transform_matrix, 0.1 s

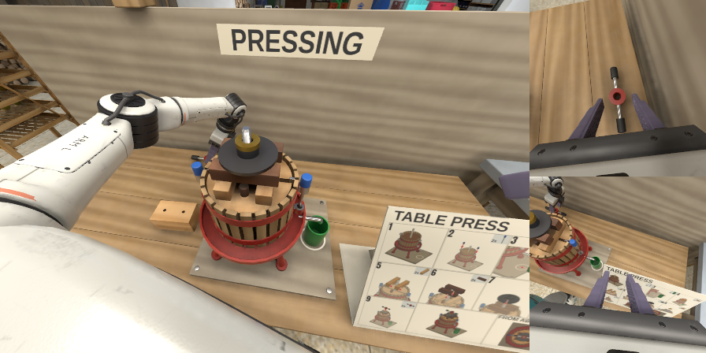R 350 -176 400, 45 21 -87, 42 -91 0, 38. L 583 460 46, -10 49 -87, 98 21 0, 64. Base. Camera 143 31 529, 63 27 -73, 39 -92 0
right matrix: 0.785 0.422 0.453 0.350 0.368 -0.907 0.207 -0.176 0.498 0.004 -0.867 0.400; gripper: 0.038
left matrix: -0.185 0.977 -0.103 0.583 0.847 0.212 0.487 0.460 0.498 0.003 -0.867 0.046; gripper: 0.064
base: 0.000 0.000 0.000

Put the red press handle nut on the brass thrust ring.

right matrix: 0.786 0.422 0.453 0.350 0.368 -0.907 0.207 -0.176 0.498 0.004 -0.867 0.400
left matrix: -0.185 0.978 -0.101 0.581 0.847 0.211 0.488 0.470 0.498 0.004 -0.867 0.027
